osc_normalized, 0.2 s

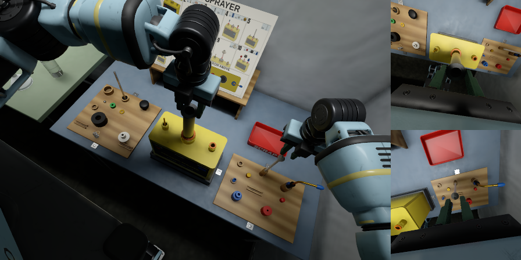R 567 -362 227, 0 0 -100, 7 -100 0, 21. L 476 -70 343, -1 0 -100, 7 -100 0, 45. Base. Camera 222 -203 769, 43 19 -88, 49 -87 6

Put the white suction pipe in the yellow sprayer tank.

[0.000, 0.000, -0.006, 0.000, 0.000, 0.000, 0.61, 0.006, -0.002, -0.008, 0.000, 0.000, 0.000, 0.27, 0.000, 0.000, 0.000]
